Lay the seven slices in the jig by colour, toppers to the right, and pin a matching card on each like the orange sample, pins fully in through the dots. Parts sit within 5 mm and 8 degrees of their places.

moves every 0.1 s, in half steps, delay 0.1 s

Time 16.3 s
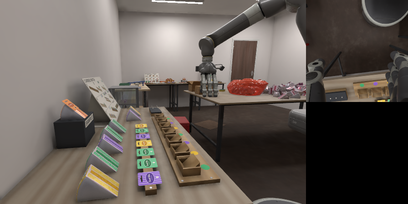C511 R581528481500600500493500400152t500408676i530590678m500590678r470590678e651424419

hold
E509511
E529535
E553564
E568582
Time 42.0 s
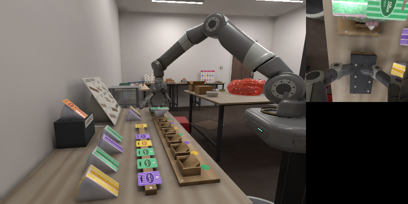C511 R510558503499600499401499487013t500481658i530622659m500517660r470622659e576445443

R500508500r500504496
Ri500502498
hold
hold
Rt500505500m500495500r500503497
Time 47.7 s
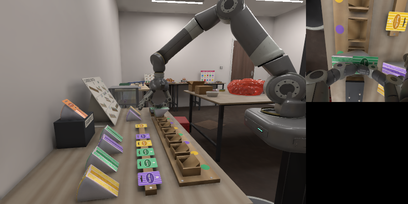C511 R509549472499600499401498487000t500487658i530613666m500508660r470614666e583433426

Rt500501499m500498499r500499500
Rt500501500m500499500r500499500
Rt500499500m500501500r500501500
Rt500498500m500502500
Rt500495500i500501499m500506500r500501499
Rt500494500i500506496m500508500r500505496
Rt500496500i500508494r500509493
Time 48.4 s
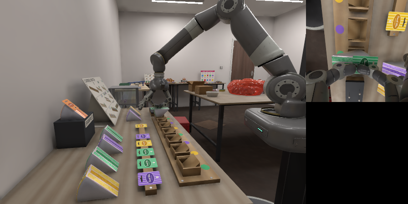C511 R509549472499600499401498487002t500485658i530613666m500511660r470615665e583433426

Ri500508494
Ri500506495
Rr500503497
R500496500r500502498
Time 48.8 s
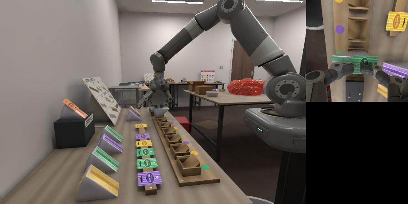C511 R509549472499600499401498487012t500481658i530622659m500517661r470622659e583433426

R500480500
R500464500i500501499
R500456500
R500458500
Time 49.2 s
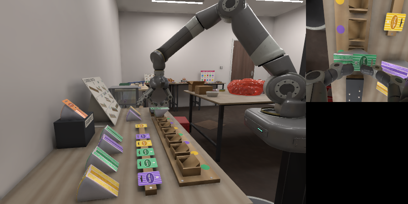C511 R509545472498600499401498487013t500481658i530624657m500517661r470624657e585432425

R500474500
hold
hold
hold
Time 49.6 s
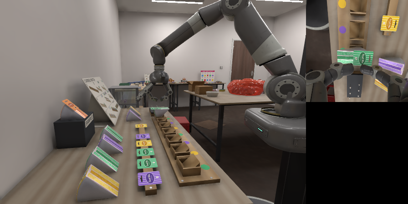C511 R509539472498600499401498487013t500481658i530624657m500517661r470624657e587431424

hold
Rt500497503m500503502
Rt500482514m500518513
Rt500458521m500545520
Rt500441516m500559515
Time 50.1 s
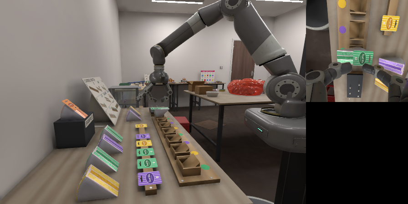C511 R509539472499600499401498487022t500477663i530624657m500522665r470624657e587431424

Rt500445505m500552504
Rt500466498m500530497
Rt500483496m500513497
Rt500492497
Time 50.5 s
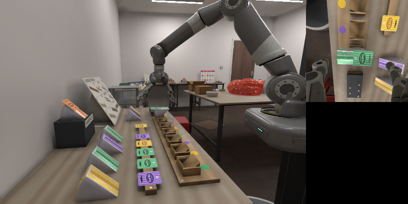C511 R509539472499600499401498487151t500413678i530624657m500587679r470624657e587431424

hold
R500494500502496500500t500505499m500492500
R498486500502488501500t500510499m500489499
R490482500503478503500t500510499m500490499
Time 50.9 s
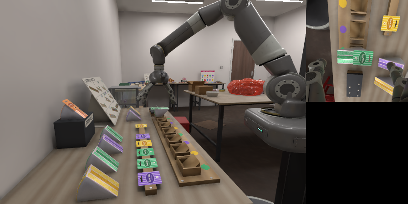C511 R509538472498600500401499485148t500413677i530624657m500584679r470624657e587431424

R482480502503470505500t500509499m500490499
R474484504503468505500t500508500m500488500
R470490505503466505500t500507500m500488500
R467496506503464505500t500507500m500488500
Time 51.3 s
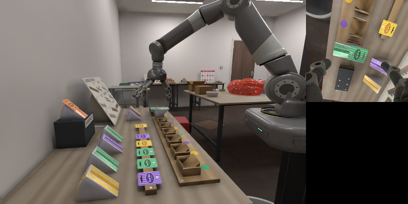C511 R504535473494600502407496463122t500424676i530624657m500570678r470624657e588430424

R464502505505464505500t500507500m500488500
R464504503505466505500t500507499m500488500
R466506504503466505500t500508499m500488500
R467506506503466505500t500509500m500488500
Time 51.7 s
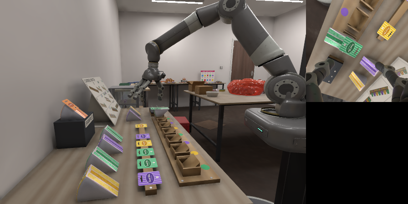C511 R496535474491600503422494438099t500432676i530624657m500555678r470624657e585432427

R467508506503466505500t500509500m500488500
R466510502503464505500t500510500m500488500
R466510504506464507500t500510500m500495500
R467510506506466507500t500510500m500495500
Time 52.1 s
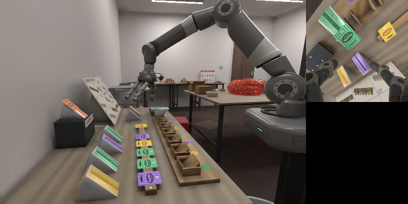C511 R488537475486599502442494419075t500442676i530624657m500541678r470624657e582436431

R467510506503466505500t500511500
R466510504503466505500t500512500m500497500
R468510506504466507500t500511500
R468510504504464507500t500501500i500498502m500495500r500498502
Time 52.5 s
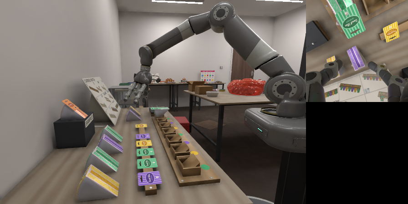C511 R481539476482598501466495406060t500455676i530624657m500538678r470624657e579439435

R466512504503464505500t500502500i500501500m500499500r500501500
R467514506503466505500t500502500i500500501m500498500r500500501
R467512506504466507500t500504499i500496504m500498499r500497503
R468512506506466507500t500501500i500499500m500501500r500500499
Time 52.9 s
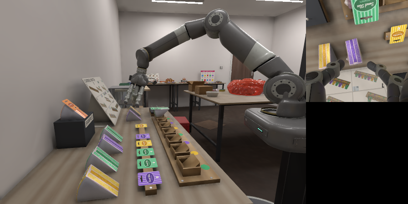C511 R473542477478598498493496400054t500458676i530624658m500535678r470624658e575444440

R470514503503468505500t500502500i500501499m500502500r500501499
R476512504503474503500r500502498
R484510504503480503500
R490508500501488504500t500501500
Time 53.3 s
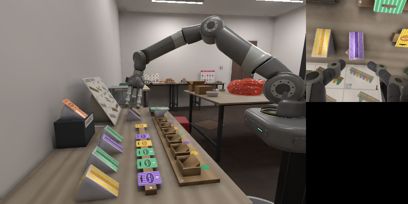C511 R467545478476597495516499401053t500460676i530624657m500536678r470624657e572450445

R496504499500494502500
hold
R500500500
hold
hold
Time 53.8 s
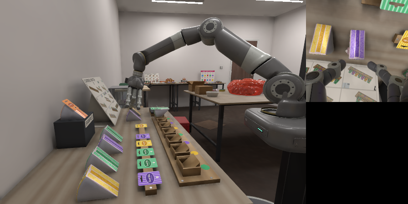C511 R466546478475597495521500402053t500460676i530624657m500536678r470624657e571451446

hold
R500514500
R500528500
R500536500
R500534500
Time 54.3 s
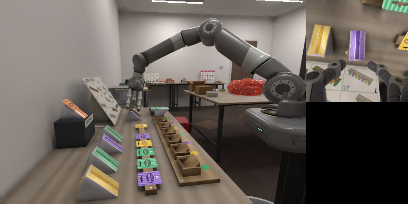C511 R466549478475597495521500402053t500460676i530624657m500536678r470624657e571452446

R500528500
R500522500
R500512500
hold
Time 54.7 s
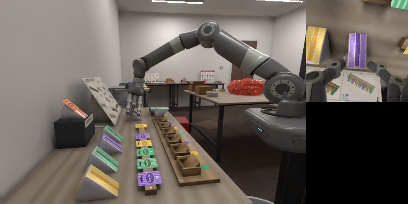C511 R466555478475597495521500402053t500460676i530624657m500536678r470624657e570454448

hold
R500500500500498500500t500504500m500496500
R500500500t500505500
Rt500505500m500496500
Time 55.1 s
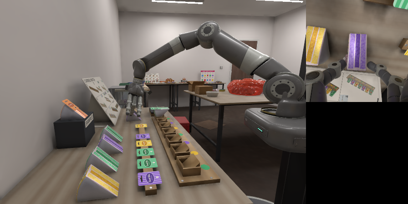C511 R466556478475597495521500402049t500462676i530624657m500535678r470624657e570455448

Rt500505500m500496500
Rt500501500m500500501
Rt500502499i500498501m500496499r500498501
R500496500t500503499i500493505m500494498r500493506
R501474498501502494500t500504499i500493506m500492498r500493506
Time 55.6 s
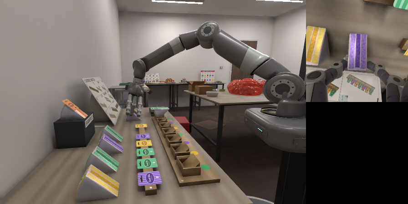C511 R466556478475597494521500402044t500465676i530623658m500533678r470623658e570455448

R505450495503502487500i500494505m500494499r500493505
R517430484504502476500i500493505r500492506
R533422473505504468500i500492506r500492505
R548428461506504466500i500492505r500494504
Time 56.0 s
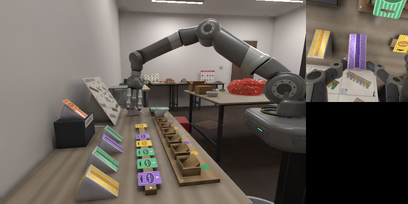C511 R469544476487599497520499402042t500466676i530614665m500531678r470613666e568453444

R565440453507504463500t500504499i500493505r500494504
R575456447507504461500
R578470442507504461500
R580484441507504461500
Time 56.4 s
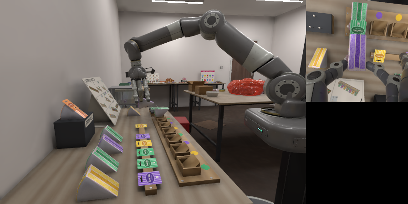C511 R485532466513599502517500401041t500466675i530606671m500531678r470607670e567448433

R580496441505506462500
R573518447505506462500
R561536456506504464500
R538544472504502472500
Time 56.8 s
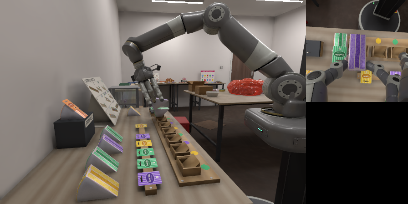C511 R502533454539592505513500401040t500467675i530606671m500530678r470606670e567444425

R518540487502502481500
R505528497502502489500
R500514498501500494500
hold
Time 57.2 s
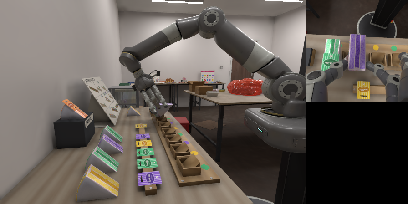C511 R505540451549587506512501401040t500467675i530606671m500530678r470606670e562448424

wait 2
R502500500
hold
R500502500
R500514500
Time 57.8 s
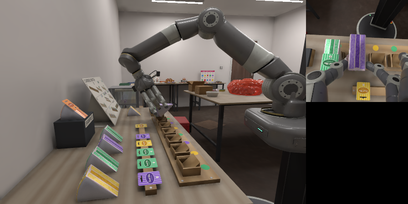C511 R506541451550586506512500401039t500467675i530606671m500530678r470606670e562449424

R501526498
R501534498
R500536500
R500532500
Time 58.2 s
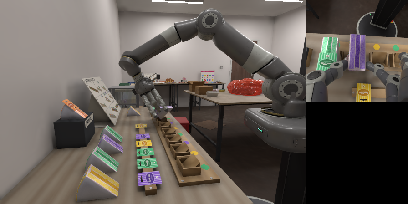C511 R506546451550586506512500401039t500467675i530606671m500530678r470606670e560450424

R500522500
R500510500
R500504500
Rt500503500m500495499r500499501
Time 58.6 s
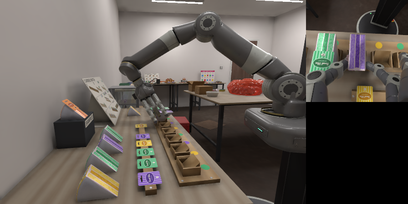C511 R506551451550586506512500401039t500467675i530606671m500530678r470606670e559452425

hold
R500500500500502500500t500502500m500497499r500499500
Rt500501500m500499500r500500499
Rt500499500m500501500r500501499
